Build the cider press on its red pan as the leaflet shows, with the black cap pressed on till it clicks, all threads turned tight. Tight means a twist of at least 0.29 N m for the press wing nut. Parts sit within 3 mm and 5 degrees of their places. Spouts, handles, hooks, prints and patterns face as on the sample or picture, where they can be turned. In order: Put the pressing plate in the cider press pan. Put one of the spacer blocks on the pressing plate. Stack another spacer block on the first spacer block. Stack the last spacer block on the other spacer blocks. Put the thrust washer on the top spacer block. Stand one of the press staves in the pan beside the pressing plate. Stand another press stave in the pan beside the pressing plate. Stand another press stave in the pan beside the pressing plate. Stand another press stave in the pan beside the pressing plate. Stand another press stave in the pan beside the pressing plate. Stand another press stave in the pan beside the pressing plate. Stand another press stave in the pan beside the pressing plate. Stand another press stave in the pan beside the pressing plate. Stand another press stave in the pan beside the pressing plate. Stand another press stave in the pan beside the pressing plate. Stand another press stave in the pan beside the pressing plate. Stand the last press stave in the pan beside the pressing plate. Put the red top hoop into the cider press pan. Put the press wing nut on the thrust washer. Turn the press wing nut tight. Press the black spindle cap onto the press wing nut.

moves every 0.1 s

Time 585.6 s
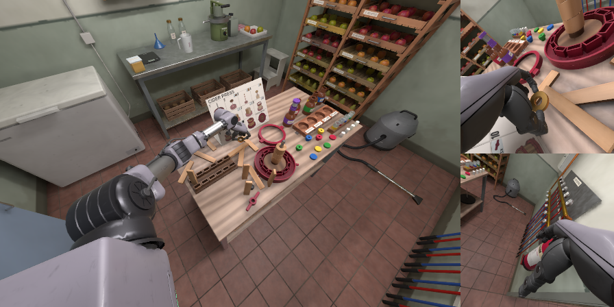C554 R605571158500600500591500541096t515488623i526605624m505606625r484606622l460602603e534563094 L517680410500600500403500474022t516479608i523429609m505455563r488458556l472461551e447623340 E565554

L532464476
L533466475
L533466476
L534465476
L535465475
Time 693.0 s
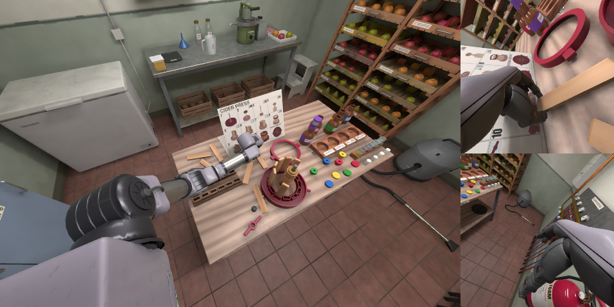C554 R607569156500600500591500541096t515488623i526605624m505606625r484606622l460602603e536560092 L538686395489597524420505440015t514476624i522436626m505456569r489459561l473461555e464640315 E565554

L506462491
L508459486
L511460480
L514465475
L515468472
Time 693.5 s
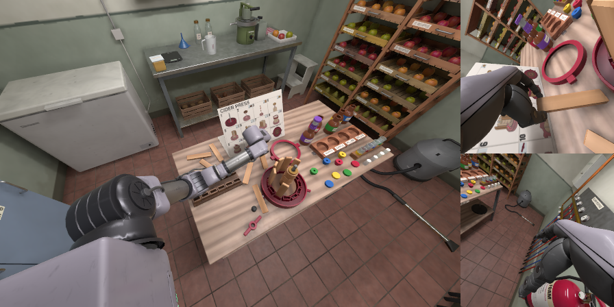C554 R607569156500600500591500541096t515488623i526605624m505606625r484606622l460602603e536560092 L544665385489596524420506440015t514476624i522436626m505456569r489459561l473461555e465640314 E565554

L516471470
L517474468
L515477473
L510481483
L505487492
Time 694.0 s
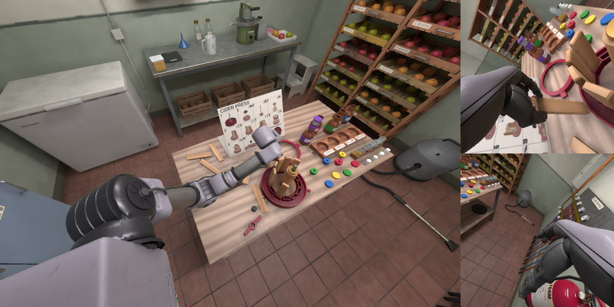C554 R607569156500600500591500541096t515488623i526605624m505606625r484606622l460602603e536560092 L551653372489597524420506440015t514477624i522436626m505456569r489459561l473461555e475642306 E565554

hold
hold
hold
L500500500
L501498500500502500500t501493499
L501494500501506500500m500500499r500500499l500500499
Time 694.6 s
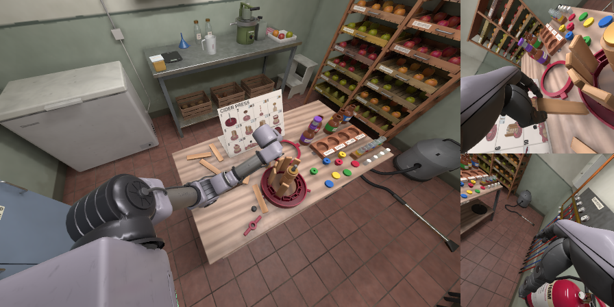C554 R607569156500600500591500541096t515488623i526605624m505606625r484606622l460602603e536561092 L551652371490597524419505442015t514476624i522436626m505456569r489459561l473461555e476642306 E565554

L505491501502511500500
L512490502503516500500i500507499
L520490503504519500500m500500499
L525493504504519500500t501492498i499508498r500499499
L528496504504519500500t501491498i499509497m500500499l500500499
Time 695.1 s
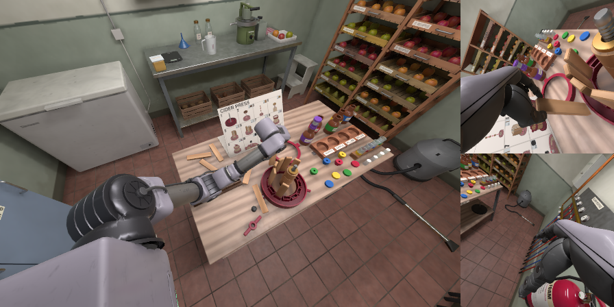C554 R607569156500600500591500541096t515488623i526605624m505606625r484606622l460602603e536561092 L561647373498595532405508471015t514476624i522436626m505456567r488459560l473461554e479639310 E565554

L527497502504519500500t501490498i499510497m500500498r500499498l500499498
L525498500504519499500t502489498i499511497m500500497r500499498
L523498498504518499500t502487497i499512496r500499498l500499498
L523498496504518499500t502486497i499513496m500499498r500499498
L523497493504519499500
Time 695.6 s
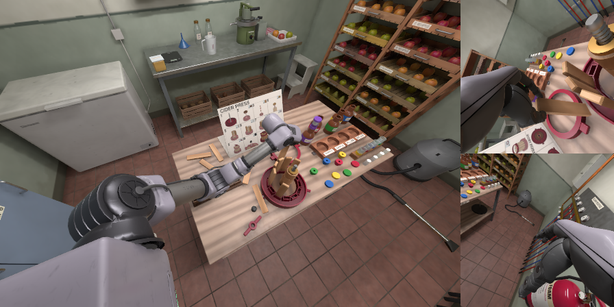C554 R607569156500600500591500541096t515488623i526605624m505606625r484606622l460602603e536560092 L575646372511592538401509506015t513476624i522437626m505456564r488457557l472460552e486634312 E565554

L521497491504519499500t503487497m500499499l500500499
L520497489503519498500
L519497487503519497500
L517496486503519497500
L517496483503519497500
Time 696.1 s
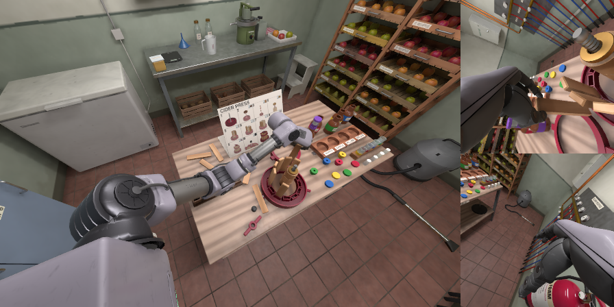C554 R607569156500600500591500541096t515488623i526605624m505606625r484606622l460602603e536560092 L586644366528588537410511542015t514476624i522437626m505455563r488457556l472460551e491630313 E565554

L517496481502519497500
L516496477502519497500
L517495474503518497500
L516496472503518497500
L514497476502517498500t502491498i499510497
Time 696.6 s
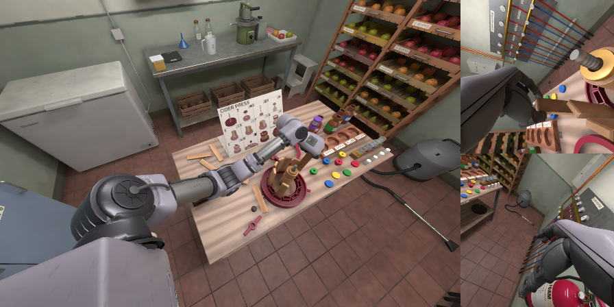C554 R607569156500600500591500541096t515488623i526605624m505606625r484606622l460602603e536560092 L595641352545584529430513570015t514476624i522437626m505455563r488457556l472460551e497627312 E565554

L509499483502515498500t503489498i499511497
L504501490501513498500t502493499i499507498
L495504493501509499500m500501502r500501501l500500501
L485505492r500501502l500501502
L480506490500501500500m500501503
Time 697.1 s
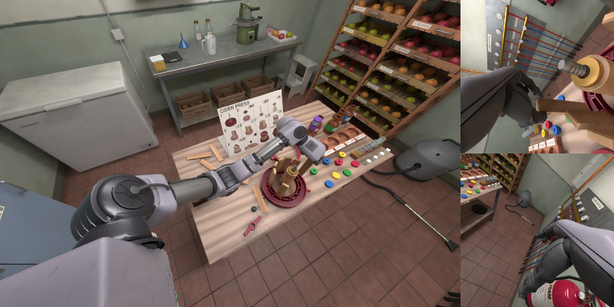C554 R607569156500600500591500541096t515488623i526605624m505606625r484606622l460602603e536561092 L593643346551583523443512581015t514477624i522437626m505456565r488458558l472461552e496628312 E565554

L483504492
L488502494
L492502496
L495501498
Lr500501501l500500501
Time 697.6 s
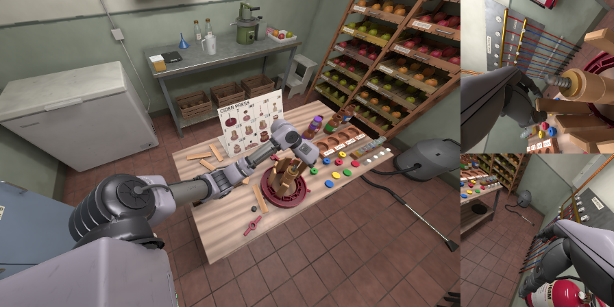C554 R607569156500600500591500541096t515488623i526605624m505606625r484606622l460602603e536561092 L588644343551583523443512581015t514477624i522437626m505456566r488458558l473461553e490632311 E565554

hold
hold
hold
hold
L501499500
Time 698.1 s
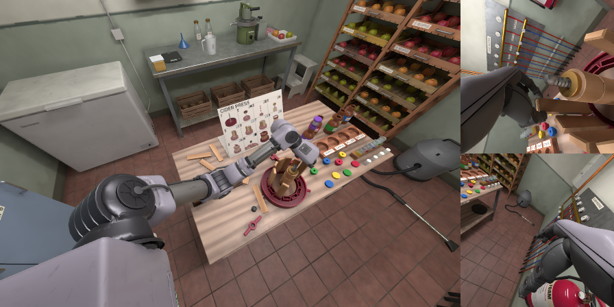C554 R607569156500600500591500541096t515488623i526605624m505606625r484606622l460602603e536561092 L588644343551583523443512581015t514477624i522437626m505456566r488459559l473461554e490633311 E565554

hold
hold
hold
L500501500500501499500
L500501500500501498500
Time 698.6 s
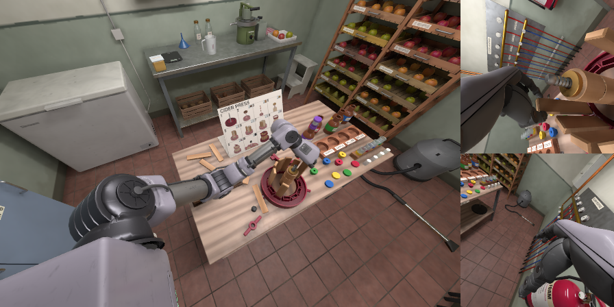C554 R607569156500600500591500541096t515488623i526605624m505606625r484606622l460602603e536561092 L588644343552582523444513582015t514477624i522437626m505456566r488459559l473461554e490632311 E565554

L500501500500501497500
L501501500500501497500
hold
hold
hold
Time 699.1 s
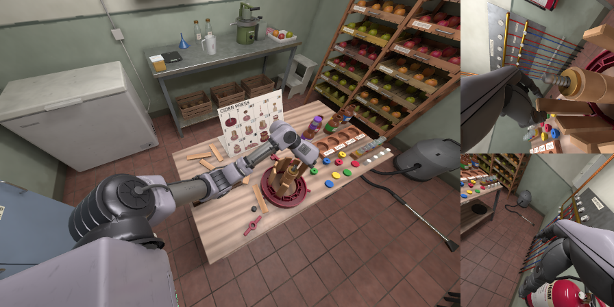C554 R607569156500600500591500541096t515488623i526605624m505606625r484606622l460602603e536561092 L589644343555581522445515582015t514477624i522437626m505456566r488459559l473461554e488633311 E565554

hold
L500501500
hold
L500502500
L500502501
